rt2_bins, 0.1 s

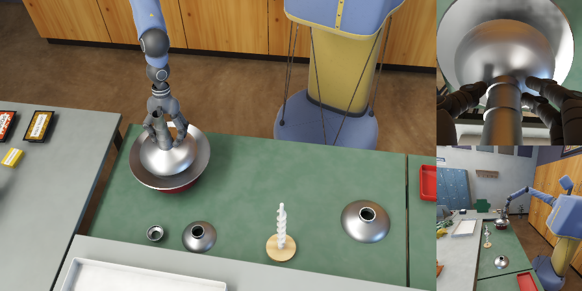R 867 -285 197, 29 14 -95, -36 93 2, 57, tips 0 -47 176, 15 35 177, -15 30 179. Base. Camera 1595 496 1560, -46 -36 -81, -50 86 -10

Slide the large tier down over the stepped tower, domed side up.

0 128 128 128 128 128 128 118 128 125 128 128 133 128 128 136 128 128 128 128
